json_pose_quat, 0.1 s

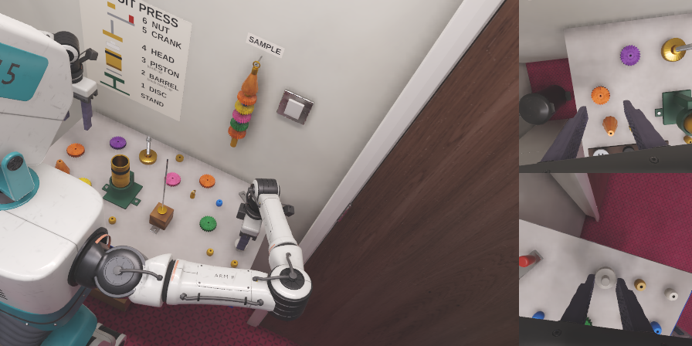R 405 -416 44, 0 0 -100, -99 -13 0, 38. L 481 184 148, 0 0 -100, 1 -100 0, 62. Base. Camera -226 -420 1091, 65 3 -76, 33 -91 24
{"right": {"position": [0.405, -0.416, 0.044], "rotation": [0.002, -0.753, 0.658, 0.002], "gripper": 0.038}, "left": {"position": [0.481, 0.184, 0.148], "rotation": [0.001, -1.000, -0.005, 0.001], "gripper": 0.062}, "base": [0.000, 0.000, 0.000]}

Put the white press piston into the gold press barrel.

{"right": {"position": [0.405, -0.416, 0.038], "rotation": [-0.002, -0.753, 0.658, 0.000], "gripper": 0.008}}
